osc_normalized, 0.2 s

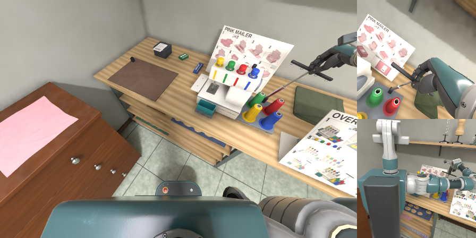R 544 -558 305, 28 3 -96, 87 -44 24, 5, tips 15 36 125, 24 57 125, 6 55 126, -10 43 56, -22 42 51. Base. Head 0 59. Camera 119 -6 620, 52 0 -86, 0 -100 0

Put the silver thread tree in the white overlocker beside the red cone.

[0.040, 0.021, -0.002, 0.002, 0.053, 0.014, 1.00, 0.000, 0.000, 0.000, 0.000, 0.000, 0.000, 0.000, 0.000, 0.000, 0.000, 0.000, 0.000, 0.000, 0.000, 0.000, 0.000, 0.000, 0.000, 0.000, 0.000]
